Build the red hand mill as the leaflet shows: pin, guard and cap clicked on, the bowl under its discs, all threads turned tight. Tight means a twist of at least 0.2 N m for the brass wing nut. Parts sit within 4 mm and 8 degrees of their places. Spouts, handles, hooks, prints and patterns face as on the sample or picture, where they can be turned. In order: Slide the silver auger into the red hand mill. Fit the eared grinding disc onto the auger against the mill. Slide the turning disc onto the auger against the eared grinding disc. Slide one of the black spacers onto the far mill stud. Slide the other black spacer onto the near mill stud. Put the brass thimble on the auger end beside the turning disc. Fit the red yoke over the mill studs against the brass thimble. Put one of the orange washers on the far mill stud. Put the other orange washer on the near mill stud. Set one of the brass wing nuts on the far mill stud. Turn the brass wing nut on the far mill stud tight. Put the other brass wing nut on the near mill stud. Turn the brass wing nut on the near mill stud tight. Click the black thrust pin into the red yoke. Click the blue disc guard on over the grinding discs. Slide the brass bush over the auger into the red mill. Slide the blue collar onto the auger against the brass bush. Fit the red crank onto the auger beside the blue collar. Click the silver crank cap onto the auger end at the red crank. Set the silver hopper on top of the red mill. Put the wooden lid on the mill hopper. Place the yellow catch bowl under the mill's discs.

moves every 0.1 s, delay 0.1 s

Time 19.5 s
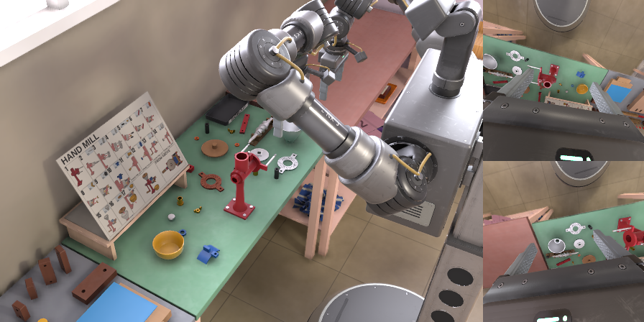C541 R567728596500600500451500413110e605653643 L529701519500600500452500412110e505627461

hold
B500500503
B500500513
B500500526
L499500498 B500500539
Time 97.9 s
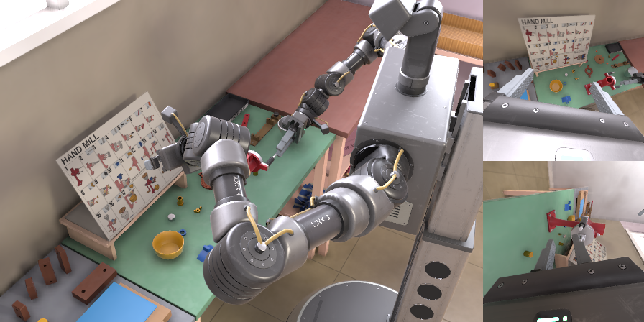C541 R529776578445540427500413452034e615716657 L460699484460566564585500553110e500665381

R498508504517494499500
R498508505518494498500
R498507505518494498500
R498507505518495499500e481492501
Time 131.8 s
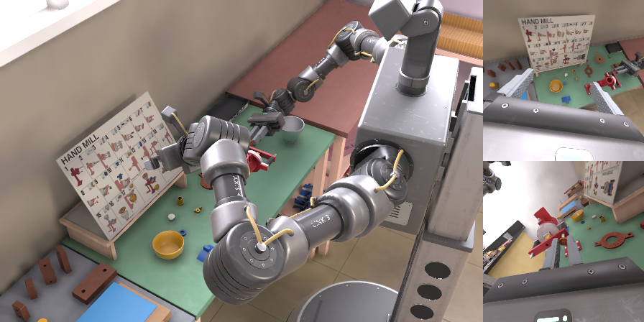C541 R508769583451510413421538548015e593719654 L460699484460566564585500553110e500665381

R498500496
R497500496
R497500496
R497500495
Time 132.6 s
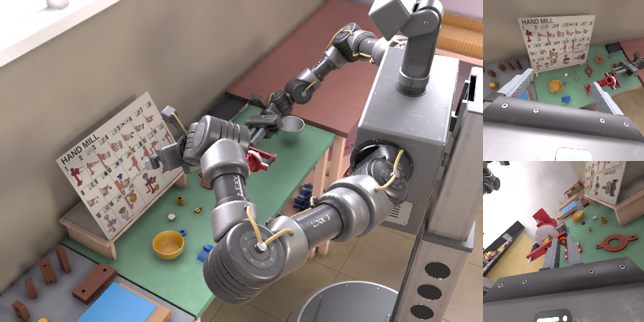C541 R506769579451510413421538548015e591720653 L460699484460566564585500553110e500665381

R498500496
R498500496
R497500495
R500500500
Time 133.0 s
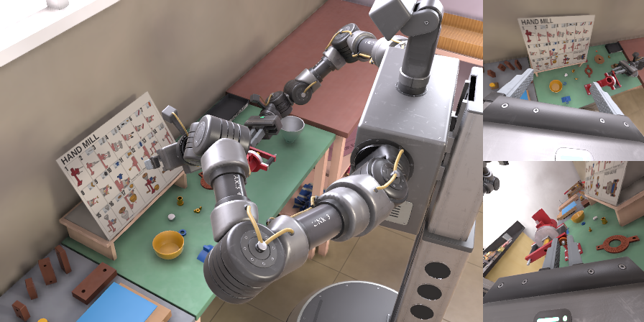C541 R505769579451509413421538548015e590720653 L461698485460566564585500553110e500665381

hold
hold
hold
hold
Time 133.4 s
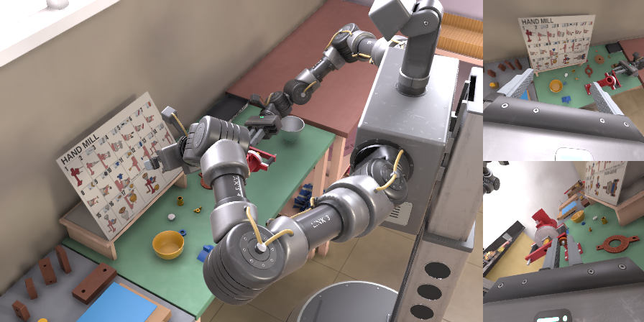C541 R505769579452510413421538548015e590720653 L460699484460566564585500553110e500665381

hold
R500500499
R499500498
R498500497
R498500495
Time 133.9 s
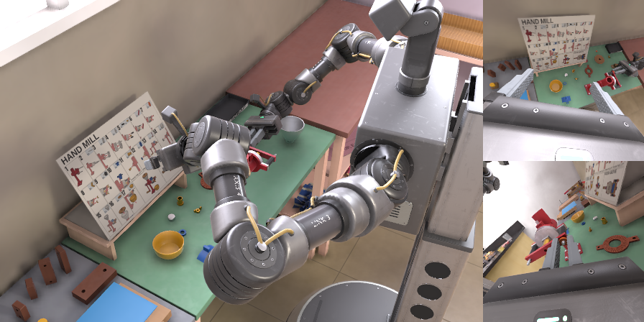C541 R505769579451510413421538548015e590720653 L461699484460566564585500553110e500665381

R497500495
hold
hold
R498499496
R498498497
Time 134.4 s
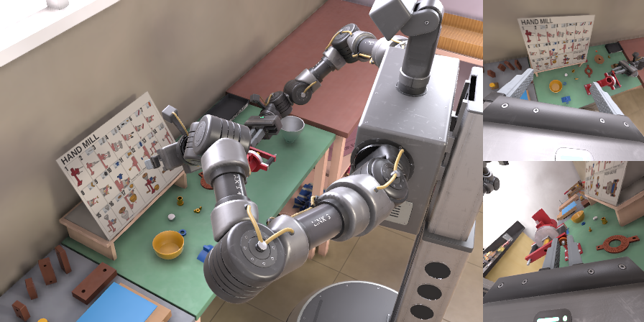C541 R505769579451510413421538548015e590721653 L461699485460566564585500553110e500665381

R499498497
R499498496
R500499496
R501501498
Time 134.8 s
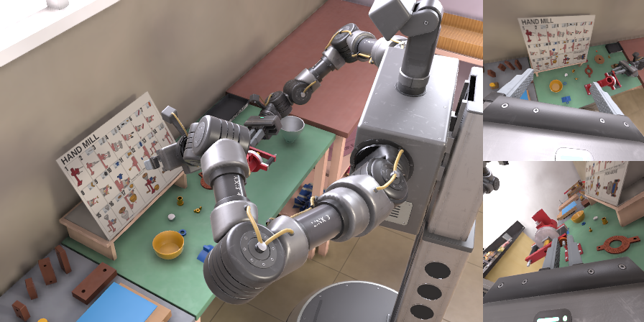C541 R505769578451510413421538548015e590720653 L460699484460566564585500553110e500665381

hold
R501502500
hold
R500502500 L500500500
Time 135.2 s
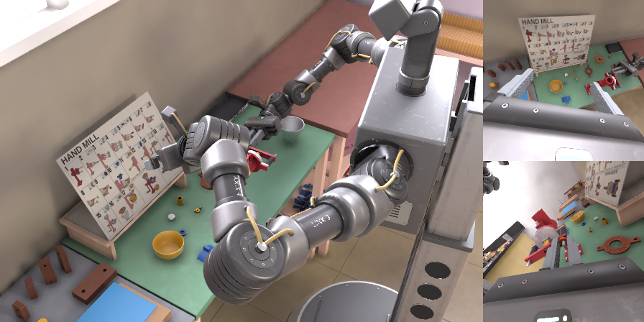C541 R504769578451509413421538548015e590721653 L460699484460566564585500553110e500665381

R499502501
R498501501
R499500501 L500500500
R499499501
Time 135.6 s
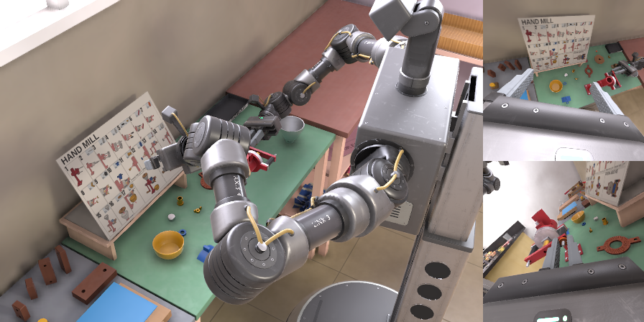C541 R504769578452509413421538548015e590721653 L461699484460565564585500553110e500665381

hold
R500498500
R501499500
R501501500
